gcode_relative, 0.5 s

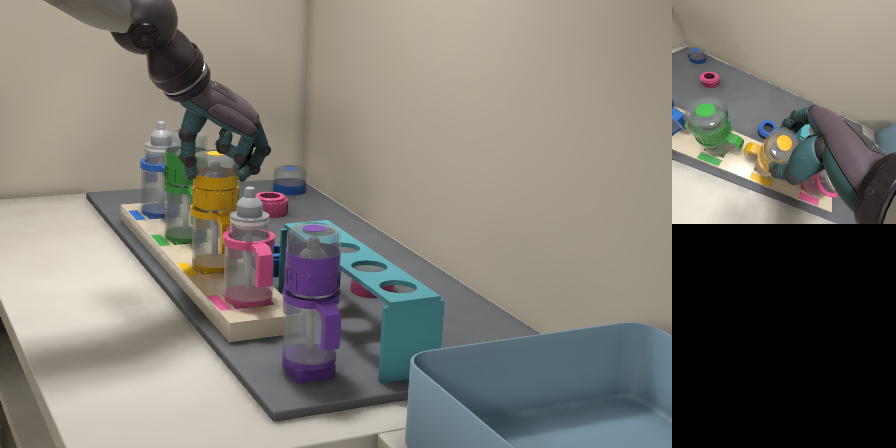R 545 -44 969, 0 30 -96, 100 -3 -1, 48, tips 15 15 124, 24 78 125, 6 77 125, -10 43 56, -22 42 51. Base. Camera 102 -1340 1315, 41 87 -29, 91 -41 4

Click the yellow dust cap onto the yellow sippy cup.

G91 G1 X-1.3 Y-0.6 Z-13.6 A-0.2 B-0.1 C0.0 S32.7
